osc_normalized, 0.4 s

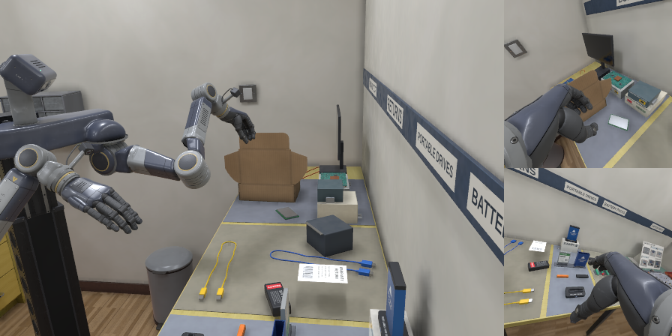R 507 36 283, 24 38 -89, 94 13 31, 96, tips 15 -12 123, 21 106 124, 4 106 125, -13 107 122, -28 104 102. L 251 668 319, 33 19 -92, 32 -94 -8, 29, tips 15 -25 124, 21 -68 125, 4 -70 125, -12 -71 122, -27 -73 109. Base. Camera 1327 -306 656, -71 64 -30, 69 73 -6

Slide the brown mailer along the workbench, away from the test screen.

[0.000, 0.000, 0.000, 0.000, 0.000, 0.000, -1.00, 0.000, 0.000, 0.000, 0.000, 0.000, 0.000, 0.000, 0.000, 0.000, 0.000, 0.000, 0.000, 0.000, 0.000, 0.000, -0.231, 0.517, 0.162, -0.030, 0.103, 0.163, 0.35, -0.005, 0.056, 0.014, 0.000, -0.037, 0.008, 0.000, -0.014, 0.006, 0.000, 0.000, 0.000, 0.000, 0.000, 0.000, 0.000, 0.000, 0.000]
